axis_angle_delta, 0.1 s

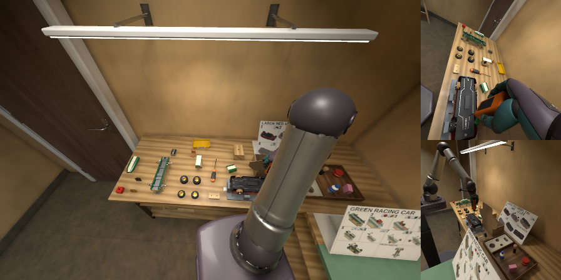R 352 -226 295, -1 -2 -100, 68 73 -2, 36, tips 17 21 124, 20 72 125, 3 71 125, -13 71 121, -28 67 109. Base. Camera 21 140 926, 67 -10 -73, -15 -99 0

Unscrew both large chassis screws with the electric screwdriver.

position: 1.5 7.1 0.3; rotation: 0.00 0.01 1.00 4.5; gripper: 2.1; thumb: 0.2 3.4 -1.2; index: 0.0 -2.1 -0.6; middle: 0.0 -0.9 -0.3; ring: 0.1 -0.4 -0.1; little: 0.0 0.0 0.0
base: 0.0 0.0 0.0
